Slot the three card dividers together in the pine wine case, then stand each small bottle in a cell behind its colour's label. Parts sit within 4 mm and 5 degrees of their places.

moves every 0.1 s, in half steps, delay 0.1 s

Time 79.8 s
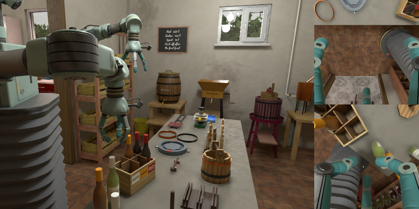C512 R464570426499600500488500401040t500472647i524514646m476514647e455499357 L468515539500600500520500402142t500582647i571459647m429459647e402471560

R488522434501492498500
R491516460
R496510480
R498502493
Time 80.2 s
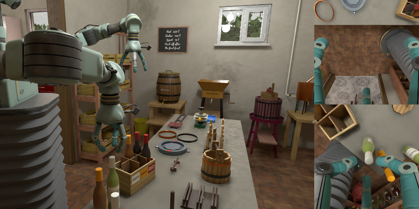C512 R462573414500600500493500400040t500472647i524514646m476514647e450500346 L468515538500600500520500402142t500582647i571459647m429459647e402471560

hold
hold
hold
R498508499t500505500i497498500m504498500
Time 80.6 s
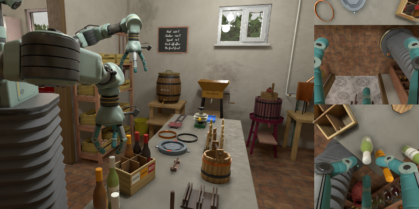C512 R462574414500600500493500400040t500472647i524514646m476514647e450501345 L468515539500600500520500402142t500582647i571459647m429459647e402471560

R498522499t500504499i496498499m505497499
R498540499t500511496i488493495m513492494
R498548499t500505500i496498500m504497500
R498548499m502499501
